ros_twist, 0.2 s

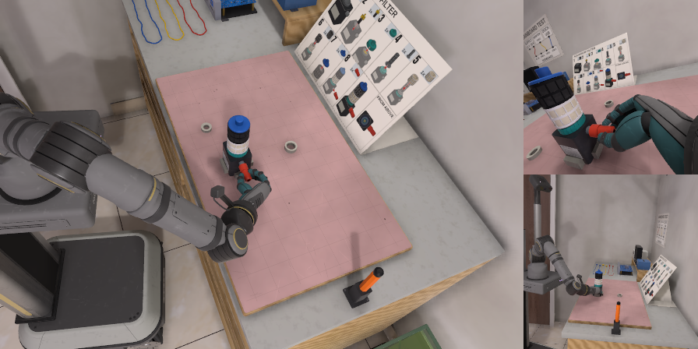R 520 -29 70, -21 87 -45, 97 23 0, 9, tips 13 28 104, 18 50 105, 4 50 105. Camera 420 -524 856, 14 53 -84, 99 -13 9

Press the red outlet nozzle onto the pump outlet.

twist: {linear: {x: -0.006, y: 0.020, z: -0.002}, angular: {x: 0.00, y: 0.00, z: 0.00}}
gripper: {position: 0.000}
thumb: {thumb_x: 0.000, thumb_y: 0.000, thumb_z: 0.000}
index: {index_x: 0.000, index_y: 0.000, index_z: 0.000}
middle: {middle_x: 0.000, middle_y: 0.000, middle_z: 0.000}
